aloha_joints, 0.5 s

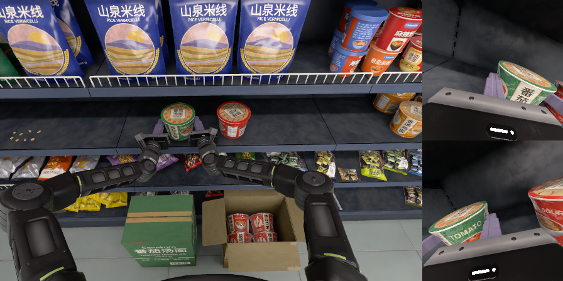R joints 26 95 55 81 -23 -48 118, 781 45 78, 97 25 -7, 24 -96 -12, 0. L joints 46 76 45 95 -29 -48 137, 769 196 77, 99 -9 -7, -9 -99 12, 0. Torso joints 577. Camera 53 -1 755, 67 -2 -74, -2 -100 0
[0.805, 1.319, 0.777, 1.650, -0.510, -0.843, 2.389, 0.00, 0.455, 1.664, 0.953, 1.411, -0.401, -0.844, 2.063, 0.00, 0.577]

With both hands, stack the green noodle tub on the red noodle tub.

[0.804, 1.297, 0.788, 1.667, -0.492, -0.835, 2.380, 0.00, 0.452, 1.645, 0.962, 1.429, -0.377, -0.842, 2.047, 0.00, 0.577]
